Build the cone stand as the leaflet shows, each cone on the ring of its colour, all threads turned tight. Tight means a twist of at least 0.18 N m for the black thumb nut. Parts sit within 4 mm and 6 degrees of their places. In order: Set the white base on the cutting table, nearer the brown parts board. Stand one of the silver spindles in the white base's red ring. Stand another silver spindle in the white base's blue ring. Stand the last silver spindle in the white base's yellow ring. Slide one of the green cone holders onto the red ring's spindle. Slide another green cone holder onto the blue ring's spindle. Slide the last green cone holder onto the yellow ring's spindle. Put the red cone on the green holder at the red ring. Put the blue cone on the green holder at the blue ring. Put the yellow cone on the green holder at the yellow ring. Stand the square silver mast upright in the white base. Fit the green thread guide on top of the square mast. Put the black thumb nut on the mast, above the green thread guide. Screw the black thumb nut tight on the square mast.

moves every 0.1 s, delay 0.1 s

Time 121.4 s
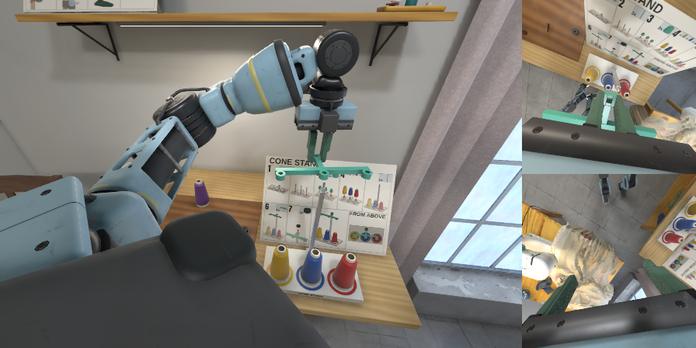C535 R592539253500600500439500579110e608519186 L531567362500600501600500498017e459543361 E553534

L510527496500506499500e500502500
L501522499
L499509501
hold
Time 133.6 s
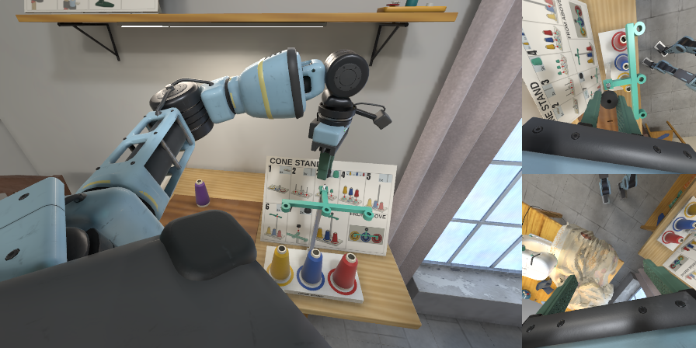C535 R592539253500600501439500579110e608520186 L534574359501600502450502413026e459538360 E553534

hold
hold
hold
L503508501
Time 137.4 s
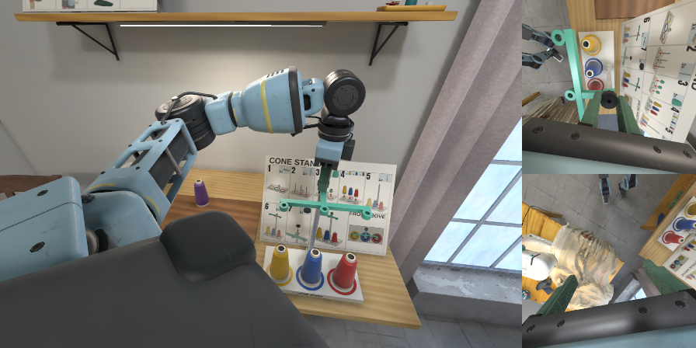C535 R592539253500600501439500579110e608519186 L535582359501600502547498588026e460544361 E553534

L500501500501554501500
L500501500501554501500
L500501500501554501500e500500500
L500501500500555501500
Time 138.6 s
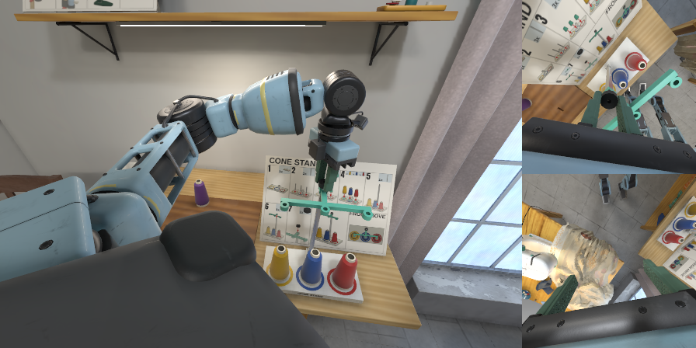C535 R592539253500600501439500579110e608519186 L535582359501600502526501403026e460545361 E553534

hold
hold
L500501500500500500513
hold
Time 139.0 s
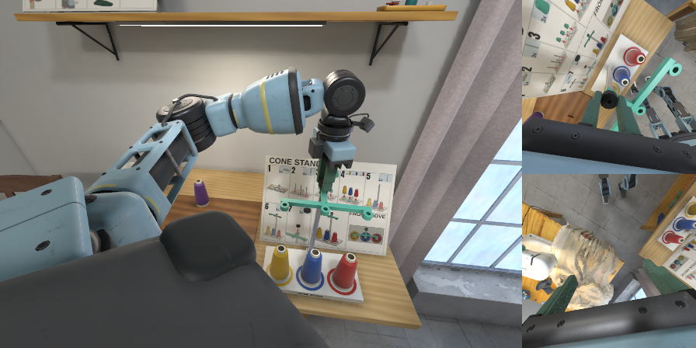C535 R592539253500600501439500579110e608519186 L535582359501600502515501401026e460545361 E553534

hold
hold
L500499500500496500500
L500500500500477500500
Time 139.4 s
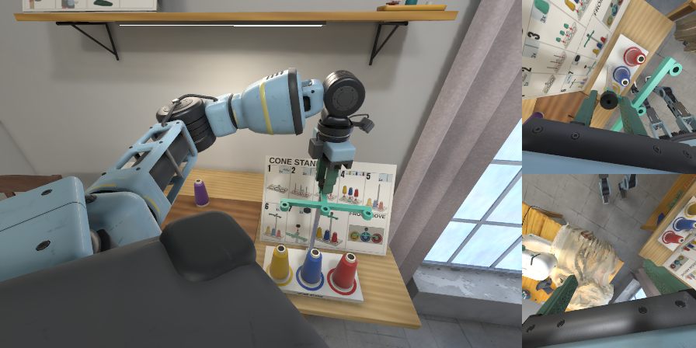C535 R592539253500600501439500579110e608519186 L535582359501600502515501401039e460545361 E553534

L500500500500456499500
L500500500499446499500
L500500500499445499500e500497499
L501500500500445499500
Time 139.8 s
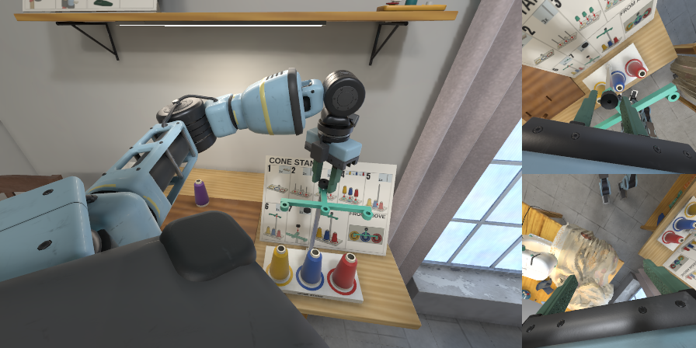C535 R592539253500600501439500579110e608519186 L535582359501600502564501423039e460545361 E553534

L501499500500444499500
L500502500499444499500
L500500500499444499500e499497500
L499499500499444499500
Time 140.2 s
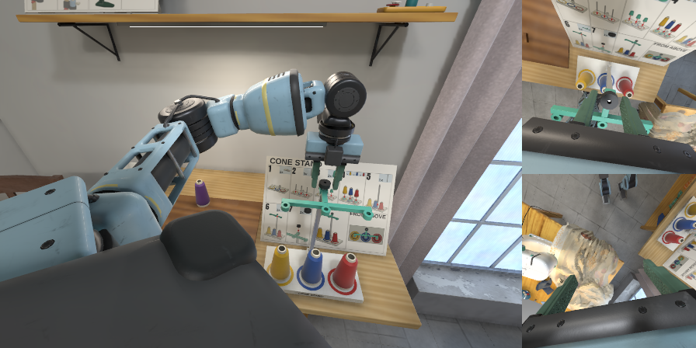C535 R592539253500600500439500579110e608520186 L536583360501600502600499494039e460545361 E553534

L499499500500445499500
L500500500500445499500
L501500500499444499500e500497500
L500500500499444499500
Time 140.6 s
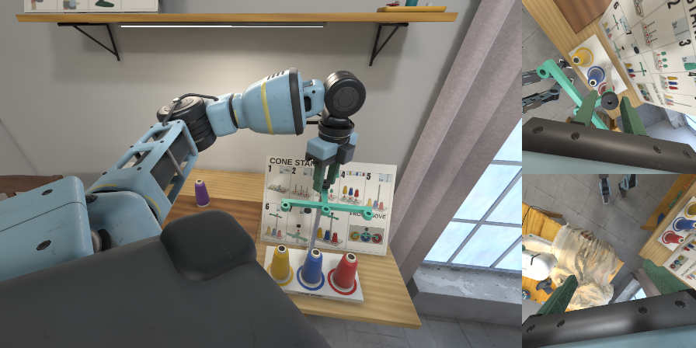C535 R592539253500600501439500579110e608520186 L535582360501600502572498569039e460545361 E553534

L500500500499444499500
L500500500499445499500
L500500500500445499500e500497500
L500500500500445499500
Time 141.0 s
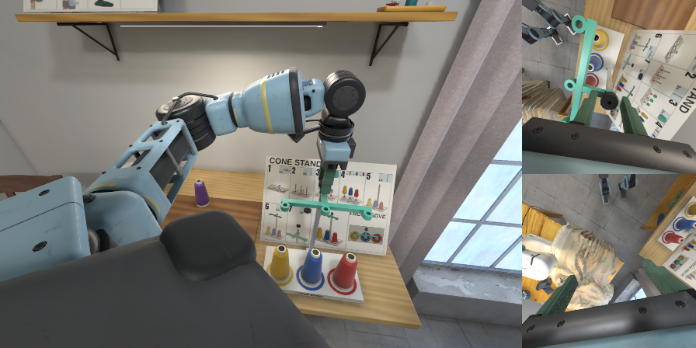C535 R592539253500600501439500579110e608520186 L535582360501600501498499600039e460544361 E553534

L500500500499444499500
L500499500499444499500e500496499
L500500500499445499500
L500500500500445499500
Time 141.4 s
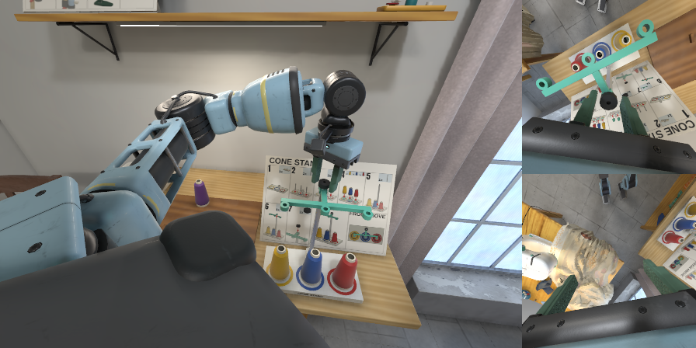C535 R592539253500600501439500579110e608520186 L535582359501600502426500567039e460543361 E553534

L500502500499445499500
L500499500499444499500e500497500
L500499500499444499500
L500499500500444499500
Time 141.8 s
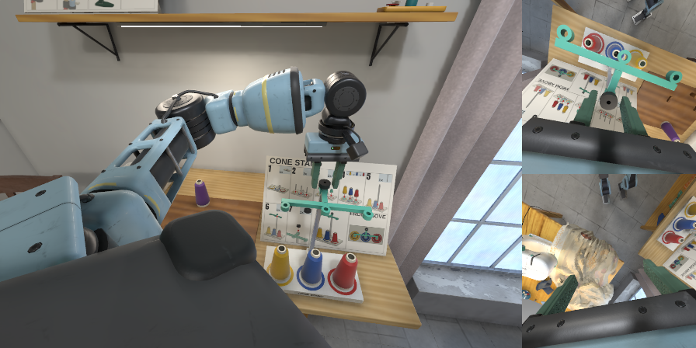C535 R592539253500600501439500579110e608520186 L535582360501600501400501491039e460542361 E553534

L500500500500445499500
L500500500500445499500e499497500
L500500500499448499500
L500500500500467499500
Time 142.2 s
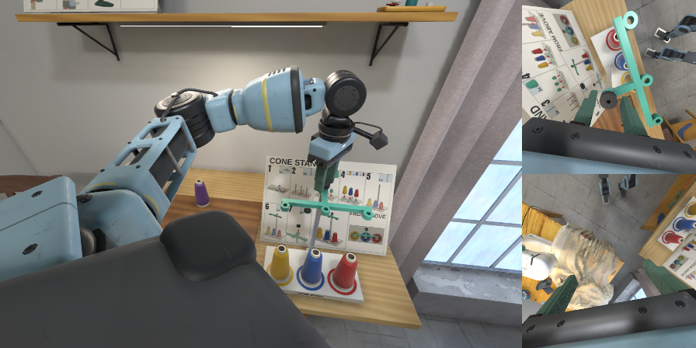C535 R592539253500600501439500579110e608520186 L535582359501600502439502421039e460541361 E553534

L500500500500488500500
hold
hold
L500500500500500500461
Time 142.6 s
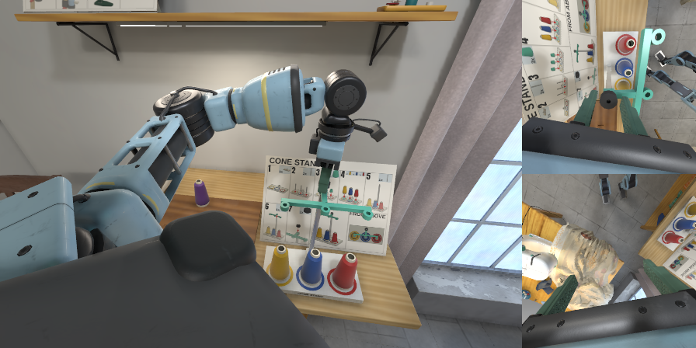C535 R592539253500600501439500579110e608519186 L535582359501600502464502407039e460541361 E553534

hold
hold
hold
L500500500500504500500
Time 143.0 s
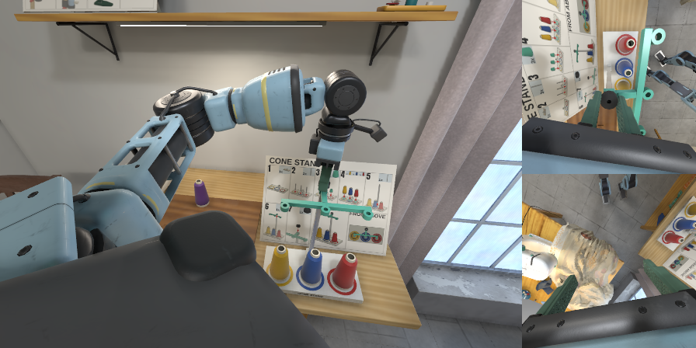C535 R592539253500600501439500579110e608519186 L535582359501600502465502407026e459541361 E553534

L500500500500523500500
L500500500500544501500e500499500
L500500500501554501500
L500500500501555501500
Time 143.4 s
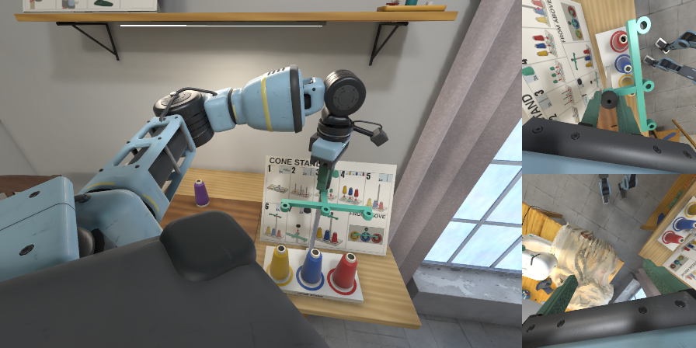C535 R592539253500600501439500579110e608519186 L535582359501600501436502423025e459541361 E553534

L500500501501555501500
L500500501501556501500e500500500
L500500500501556501500
L500500500501556501500
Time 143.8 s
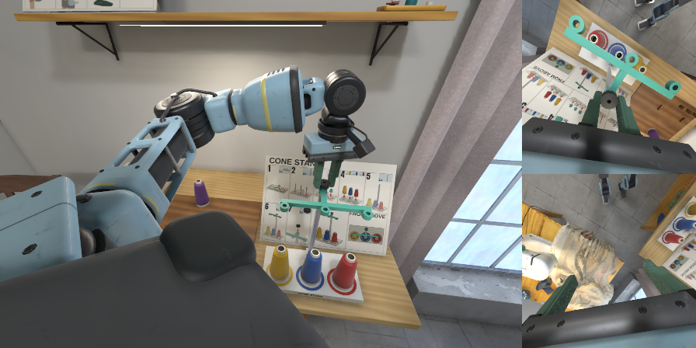C535 R592539253500600501439500579110e608519186 L535582359501600501400501494025e459542361 E553534

L500500500501556501500
L500500500500556501500e500500500
L501500500500556501500
L501500500500555501500
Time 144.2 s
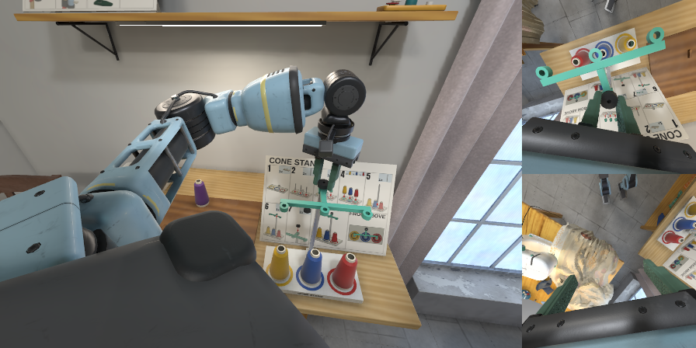C535 R592539253500600501439500579110e608519186 L535582359501600502428499569025e460543361 E553534

L500500500501555501500e499501500
L500500500500555500500
L500500500500556500500
L500500500501556501500e500500500
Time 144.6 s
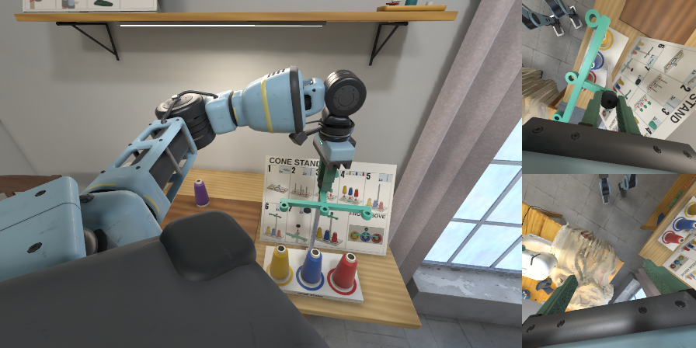C535 R592539253500600501439500579110e608519186 L535582360501600502501498600025e460543361 E553534

L500500500501556501500
L500500500500556501500
L500500500500556501500
L500500500501556501500e500500500
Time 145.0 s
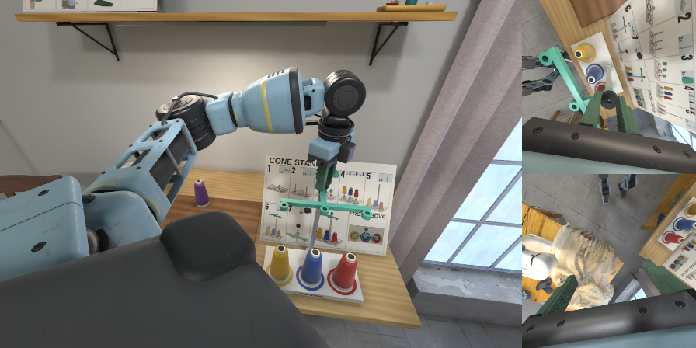C535 R592539253500600501439500579110e608519186 L535582360501600502574498567025e460544361 E553534

L500500500501556501500
L500500500500556501500
L500500500500555501500e500500500
L500500500501556501500
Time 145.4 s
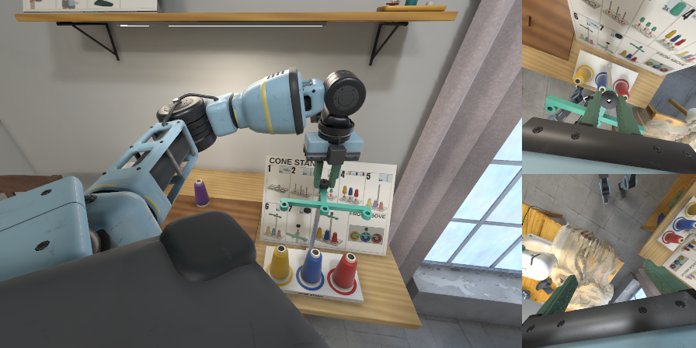C535 R592539253500600501439500579110e608519186 L535582360501600502600499491025e460545361 E553534

L500500500501556501500
L500500500500556501500
L500500500500556501500e499499500
L500500500501552501500
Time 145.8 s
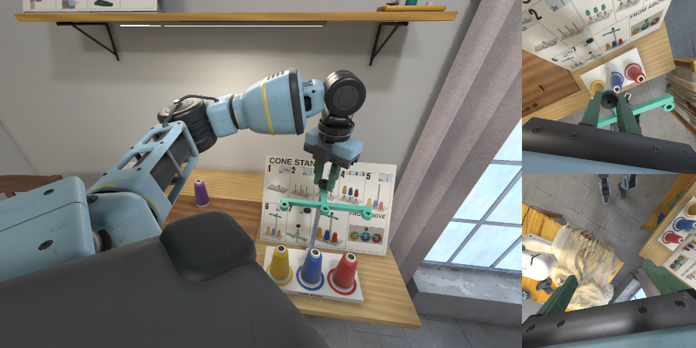C535 R592539253500600501439500579110e608519186 L535582360501600501561501421025e460546361 E553534

L500500499501533500500
L500500500500513500500
hold
hold
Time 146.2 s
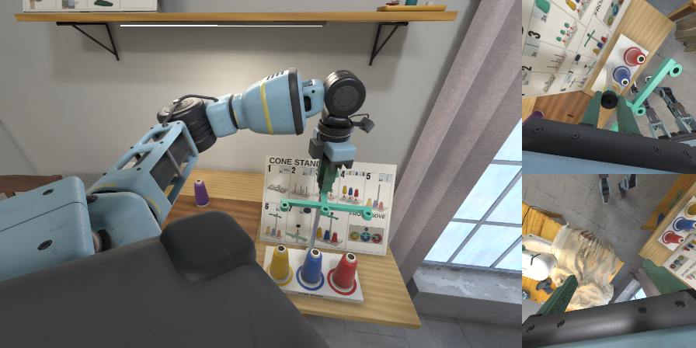C535 R592539253500600501439500579110e608519186 L535582359501600502515501401025e460545361 E553534

L500500500500499500514
hold
hold
hold
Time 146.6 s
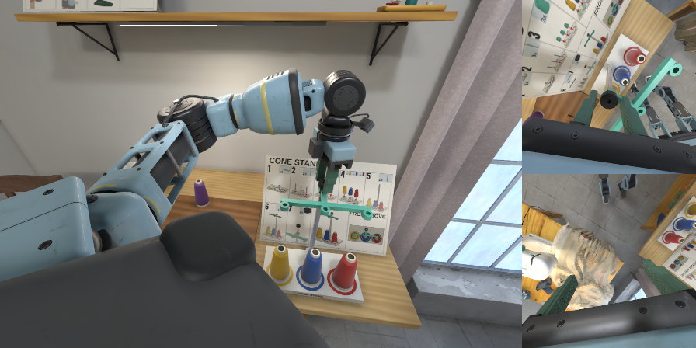C535 R592539253500600501439500579110e608519186 L535582360501600501516501401039e460545361 E553534

L500500500500497500500
L500500500500478499500
L500500500500457499500
L500500500500446499500e500497500
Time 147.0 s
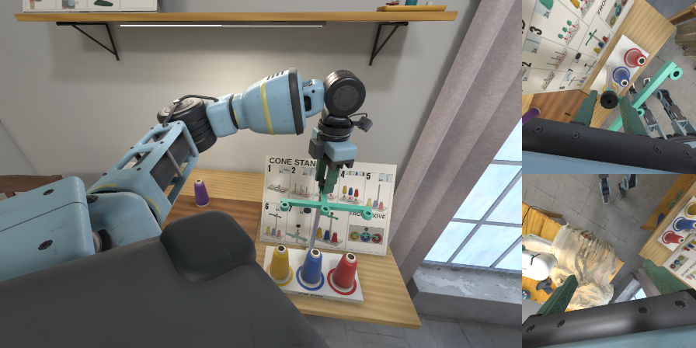C535 R592539253500600501439500579110e608519186 L535582359501600502529501404039e460545361 E553534

L500500500500444499500
L500500500499445499500
L500500500499445499500
L500500500499445499500e500497499
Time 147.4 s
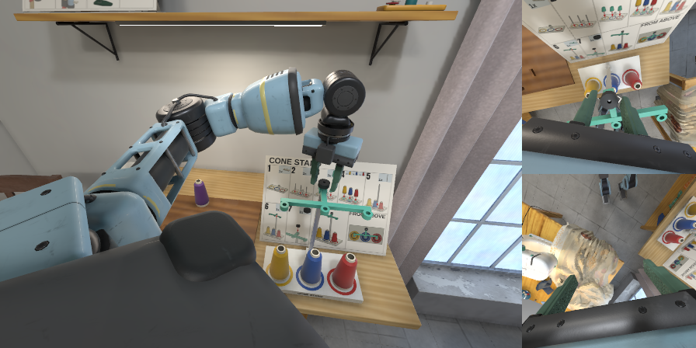C535 R592539253500600501439500579110e608519186 L535582359501600502589500455039e460545361 E553534

L500500500500444499500
L500500500500444499500
L500502499499445500500e500499500
L500500500499445499500
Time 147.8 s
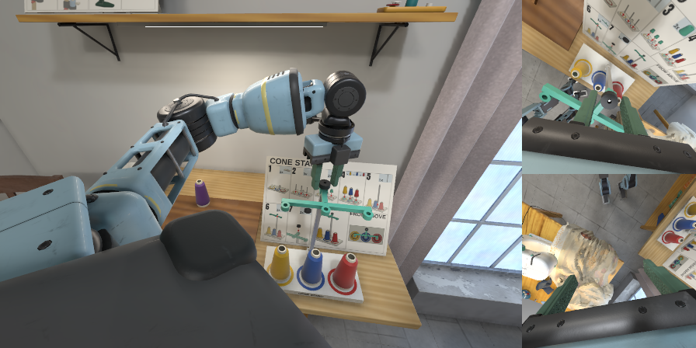C535 R592539253500600501439500579110e609520186 L536583360501600502594498534039e460545361 E553534

L500499500500444499500
L500500500500444499500e500498500
L500500500499444499500
L500500500499444499500
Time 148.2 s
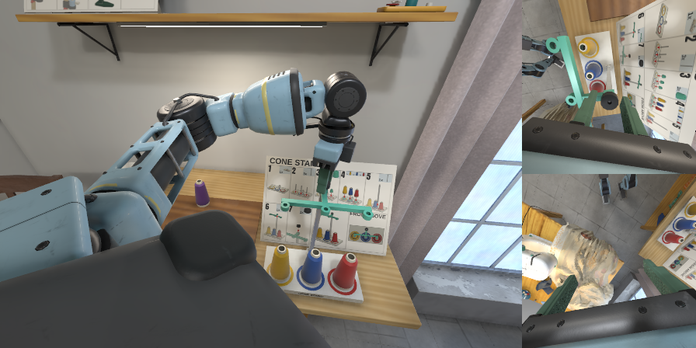C535 R592539253500600501439500579110e608520186 L536583360501600502539498592039e460544361 E553534

L500500500499444499500e499497500
L500500500500444499500
L500499500500444499500
L500499500500444499500
